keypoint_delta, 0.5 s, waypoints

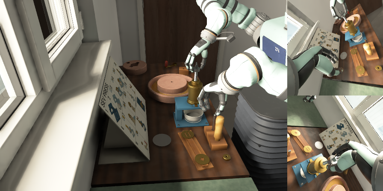R 193 403 862, 0 100 1, -92 1 -40, 32, tips 13 17 105, 18 62 106, 3 62 105. L 184 409 577, 0 100 0, 60 0 -80, 25, tips 13 -20 104, 18 -58 105, 3 -58 105. Base. Camera 661, -3 52 86, 100 5 0

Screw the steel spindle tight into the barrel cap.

R499500502455501526544501472t500500500m500500500 L500500500503500496498500503t500499500i501499500m500500500 B500500500
